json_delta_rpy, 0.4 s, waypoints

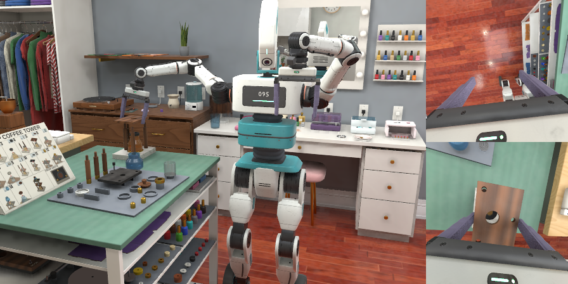R 54 -752 207, 16 -16 -97, -2 -99 16, 122. L 497 195 375, 0 0 -100, 0 -100 0, 128. Base. Camera 1993 392 654, -91 -32 -25, -33 94 0

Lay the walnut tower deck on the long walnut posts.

{"right": {"position": {"x": -0.6, "y": 0.7, "z": -4.7}, "rotation": {"roll": -0.1, "pitch": 0.2, "yaw": -0.1}, "grip": 0.90}, "left": {"position": {"x": -0.1, "y": 0.9, "z": -0.5}}, "base": {"forward": 0.7, "left": 0.0, "turn_left": 0.0}}
